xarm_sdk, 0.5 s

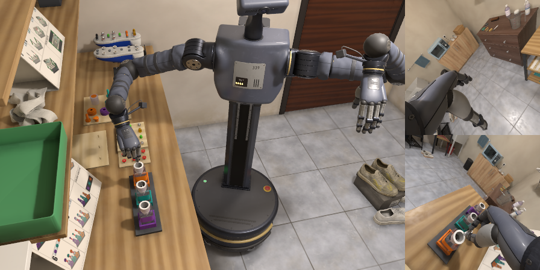R 433 -404 172, 4 3 -100, 79 61 5, 0, tips 15 38 125, 16 59 126, 6 45 65, -10 41 58, -22 41 52. L 422 354 471, 0 0 -100, -100 0 0, 96, tips 15 12 123, 21 -106 124, 4 -106 125, -13 -107 122, -28 -104 102. Base. Camera 1352 -10 1184, -73 -10 -68, -15 99 1
right.set_servo_cartesian([432.8, -404.4, 172.3, 177.0, 0.0, 127.6])
right.set_gripper_position(0)
right.move_thumb(14.9, 37.6, 124.7)
right.move_index(15.7, 58.5, 125.6)
right.move_middle(6.3, 45.1, 64.5)
right.move_ring(-9.9, 41.5, 58.0)
right.move_little(-21.6, 41.1, 52.3)
left.set_servo_cartesian([421.5, 354.3, 470.6, 180.0, 0.0, -90.0])
left.set_gripper_position(850)
left.move_thumb(15.0, 12.0, 123.1)
left.move_index(21.1, -105.7, 124.2)
left.move_middle(4.0, -106.2, 125.3)
left.move_ring(-12.5, -106.9, 121.5)
left.move_little(-28.1, -104.4, 102.2)
base.move(0.0, 0.0, 0.0)

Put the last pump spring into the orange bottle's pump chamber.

right.set_servo_cartesian([432.2, -404.8, 164.7, 176.6, 0.2, 127.5])
right.move_thumb(15.9, 46.1, 121.6)
right.move_index(16.8, 51.2, 123.3)
right.move_middle(6.3, 45.0, 64.3)
right.move_ring(-10.0, 41.6, 57.8)
right.move_little(-21.1, 40.6, 52.5)
left.set_servo_cartesian([420.7, 354.2, 470.9, 180.0, 0.0, -90.0])
